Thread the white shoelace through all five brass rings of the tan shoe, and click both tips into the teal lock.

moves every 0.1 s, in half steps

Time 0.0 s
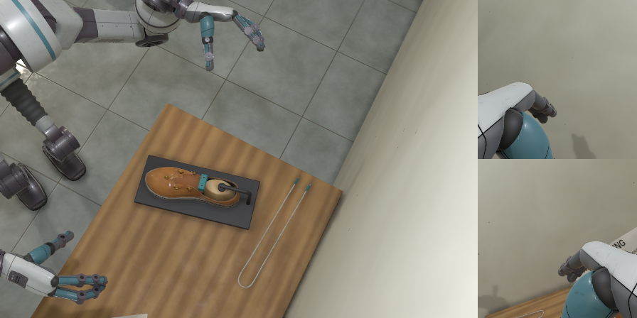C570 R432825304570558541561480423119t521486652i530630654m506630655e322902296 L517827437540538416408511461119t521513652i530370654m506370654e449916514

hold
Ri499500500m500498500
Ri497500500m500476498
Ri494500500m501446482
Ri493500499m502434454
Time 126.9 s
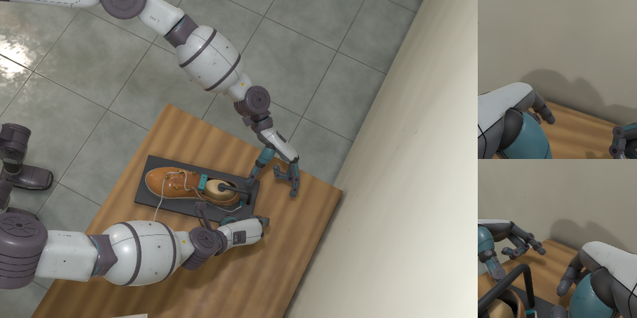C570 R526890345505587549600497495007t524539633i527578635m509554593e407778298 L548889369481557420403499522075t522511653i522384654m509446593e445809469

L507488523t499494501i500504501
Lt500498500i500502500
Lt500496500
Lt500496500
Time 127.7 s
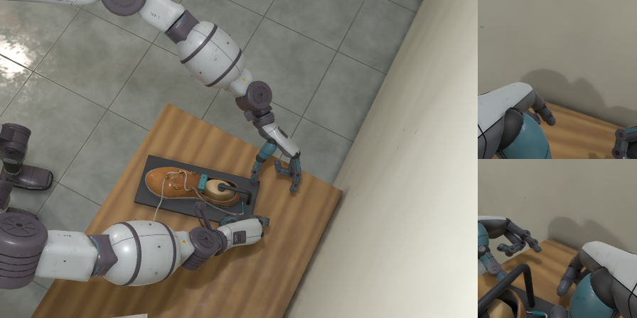C570 R526890345505587549600497495007t524539633i527578635m509554593e407778298 L548888371481557420403499523063t522500653i522387654m509446593e445808470

Lt500494501i500507501m500500498
Lt499500500i499500500m500499500
Lt500501500i500499500m500500501
Lt500500499i500496499
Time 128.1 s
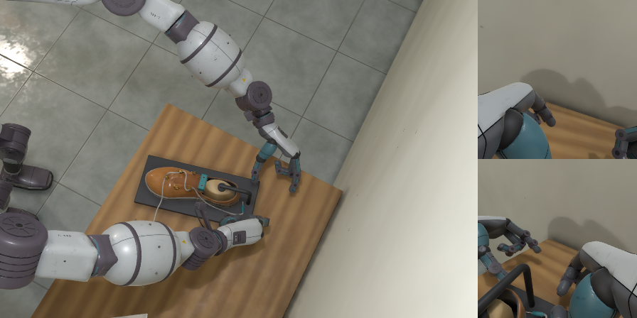C570 R526890345505587549600497495007t524539633i527578635m509554593e407778298 L548888371481557420403499523062t521499654i521388655m509446593e445808470

hold
Li500499500
Rt500501500 Lt500499500i500502500
R500502502500498500500 Lt500496500i500506500
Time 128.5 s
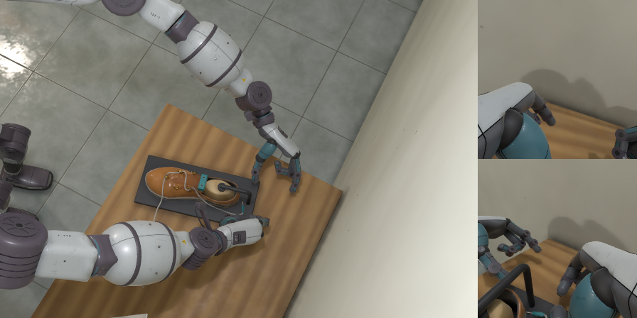C570 R526890345505587549600497495007t524539633i527578635m509554593e407778298 L548888371481557420403499523059t522497653i521388654m509446593e445808470

R499506506500496500500t500504499i500497499m500500499 Lt500493500i500509500
R501512514500492500500t500502500i500498500m499500500 Lt500491499i500510495
R500516520500488500500i500498499 Lt500490493i501510489
R500520522498484500500t501504498i501496498m500500497 Lt502488485i503509484
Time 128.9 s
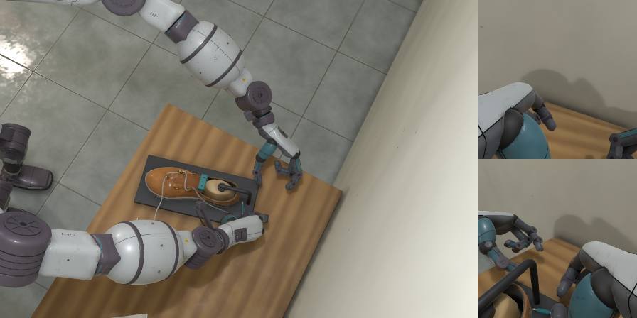C570 R526892348502587549600497501003t524542633i527575635m508554592e408781300 L548888371481557420403499523040t522484649i522403646m509446593e445808470

R500520522498484498500t500499500i500499500m500500501 Lt502490482i503509486
R500520522498484498500t500502499i500497499m500500499e507532507 Lt501494487i502509492
R502518520500486500500t500498502i500502502m500500502e505534505 Lt500494494i501509497
R501518514500490500500t500499501e507532505 Lt500492499i501510500
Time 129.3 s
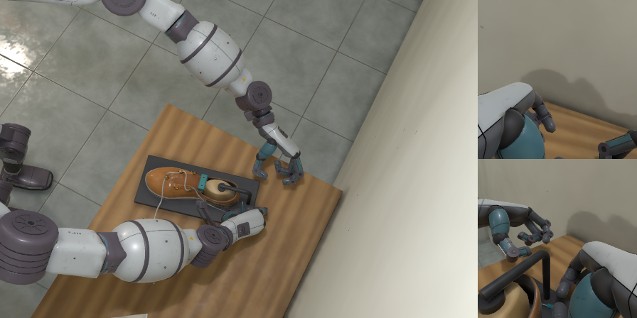C570 R526896352497588548599497512001t524542633i527574635m508554592e410786302 L548888371481557420403499523024t524474633i525414635m509446593e445808470

R502516510e504526501 Lt500490500i501510500
R499516506500498500500e500520498 Li500505500
R499516504e497518496 Lt501494500i501505500
R500512502e498512498 Lt500493500
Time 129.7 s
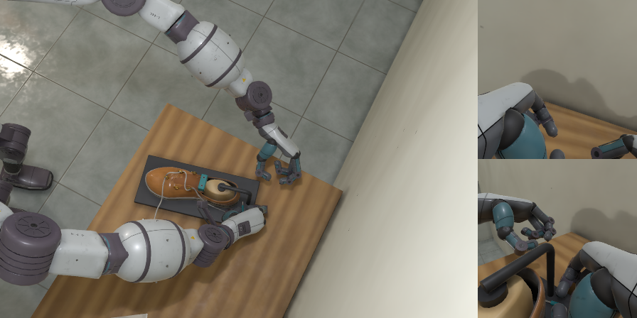C570 R526899354496588548599497514003t524542633i527575636m508554593e410790302 L548888371481557420403499523009t524464634i526423635m509446593e445808470

R500510502e500512498 Lt500502500i500501500
R500508502e500508500 Lt500501499i500504499m500500498e501494494
Li500501500m499500500
Rt499499501 Lt500496500
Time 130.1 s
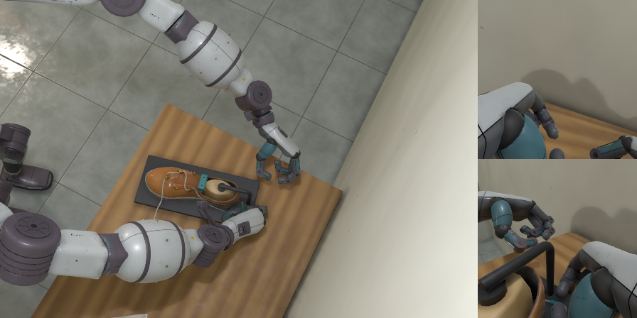C570 R526899353496588548599497513003t525542632i527575636m508554593e410791302 L548887371481557420403499523008t524464633i527425635m508446592e445807469

Lt500495500m500500501
Rt498499502 Lt500495500
Lt500498499i500503499m500500499
Lt500501500i499500500m500499500
Lt500501500i500501500
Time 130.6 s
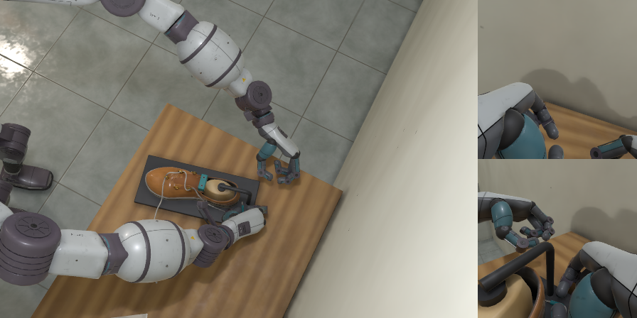C570 R526899353496588548599497513003t525542633i527575636m508554593e410791302 L548888371481557420403499523004t524460633i527426635m508446593e445807469

R500504502i499499499 Lt500499500i500499500
Rt499503501i500496500 Li500499500
Rt499504500i500495500
Rt500505500i501495500
